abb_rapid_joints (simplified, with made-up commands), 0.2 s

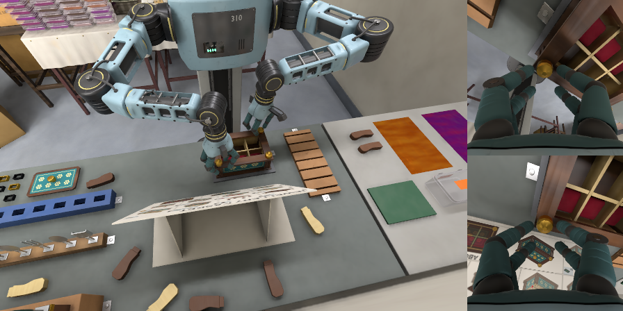R joints 78 35 -84 105 75 -88 -36, 462 -86 95, 10 3 -99, -27 96 0, 31, tips 18 -24 131, 19 24 131, -19 23 131, -19 -23 131. L joints 92 38 -101 126 -90 78 33, 325 71 95, -8 -6 -100, 58 -81 0, 31, tips 19 24 131, 19 -23 131, -19 -23 131, -19 23 131. Torso joints 671. Base. Camera 840 -119 691, -56 11 -82, 20 98 -1
T_ROB_R: MoveAbsJ [78.0,34.5,-84.2,105.1,75.5,-88.0,-35.6], v10, fine, tool0;
T_ROB_R: g_MoveTo 31.5;
T_ROB_R: Set_thumb [18.4,-23.6,130.9];
T_ROB_R: Set_index [18.6,24.0,130.8];
T_ROB_R: Set_middle [-18.6,23.3,130.9];
T_ROB_R: Set_ring [-18.6,-23.2,130.9];
T_ROB_L: MoveAbsJ [92.4,38.1,-101.1,126.4,-89.6,77.8,33.1], v10, fine, tool0;
T_ROB_L: g_MoveTo 31.0;
T_ROB_L: Set_thumb [19.0,23.9,130.7];
T_ROB_L: Set_index [18.6,-23.3,131.1];
T_ROB_L: Set_middle [-18.6,-22.9,131.1];
T_ROB_L: Set_ring [-18.6,23.4,131.0];
Set_torso [671.4];
Set_base [0.0,0.0,0.0];

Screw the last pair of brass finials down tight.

T_ROB_R: MoveAbsJ [78.6,34.7,-84.7,105.1,78.3,-85.7,-70.7], v40, fine, tool0;
T_ROB_R: g_MoveTo 31.3;
T_ROB_R: Set_thumb [18.3,-23.6,130.9];
T_ROB_R: Set_index [18.6,23.8,130.7];
T_ROB_R: Set_middle [-18.6,23.6,131.0];
T_ROB_R: Set_ring [-18.6,-23.6,130.9];
T_ROB_L: MoveAbsJ [91.9,38.4,-100.5,127.1,-92.6,76.3,69.0], v40, fine, tool0;
T_ROB_L: g_MoveTo 30.8;
T_ROB_L: Set_thumb [19.0,24.0,130.7];
T_ROB_L: Set_index [18.6,-22.5,131.0];
T_ROB_L: Set_middle [-18.6,-23.2,131.2];
T_ROB_L: Set_ring [-18.6,23.1,131.1];
Set_base [0.2,-0.1,0.0];
